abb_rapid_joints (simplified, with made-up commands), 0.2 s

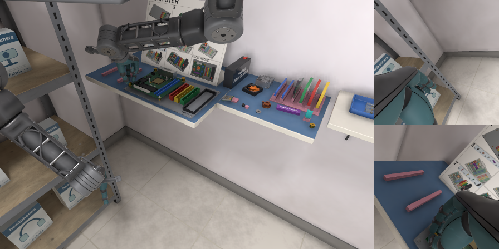R joints 41 9 -95 88 3 -82 98, 392 82 917, 0 1 -100, 100 -7 0, 6, tips 18 39 121, 22 54 122, 6 66 126, -10 41 58. L joints -9 7 -83 44 -48 -63 145, 76 112 632, -1 0 -100, -88 -48 1, 96, tips 15 12 123, 21 -106 124, 4 -106 125, -13 -107 122. Torso joints 577. Camera -371 -267 1364, 76 11 -64, 15 -99 0
T_ROB_R: MoveAbsJ [40.7,8.5,-95.1,88.3,3.2,-81.7,98.0], v10, fine, tool0;
T_ROB_R: g_MoveTo 6.0;
T_ROB_R: Set_thumb [18.4,39.0,121.4];
T_ROB_R: Set_index [22.4,54.4,121.9];
T_ROB_R: Set_middle [5.7,65.8,126.2];
T_ROB_R: Set_ring [-9.9,41.4,58.0];
T_ROB_L: MoveAbsJ [-8.7,7.2,-82.6,44.1,-47.6,-62.9,145.0], v10, fine, tool0;
T_ROB_L: g_MoveTo 96.0;
T_ROB_L: Set_thumb [15.0,12.0,123.1];
T_ROB_L: Set_index [21.1,-105.7,124.2];
T_ROB_L: Set_middle [4.0,-106.2,125.3];
T_ROB_L: Set_ring [-12.6,-106.9,121.5];
Set_torso [577.1];

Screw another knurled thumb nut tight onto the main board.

T_ROB_R: MoveAbsJ [45.3,13.4,-99.8,91.8,5.5,-68.8,87.3], v100, fine, tool0;
T_ROB_R: g_MoveTo 9.0;
T_ROB_R: Set_thumb [14.4,35.5,124.4];
T_ROB_R: Set_index [23.5,59.2,124.8];
T_ROB_R: Set_middle [6.5,58.6,125.2];
T_ROB_R: Set_ring [-9.9,40.4,65.9];
T_ROB_L: MoveAbsJ [-8.7,7.4,-82.6,44.5,-47.5,-63.0,144.8], v10, fine, tool0;
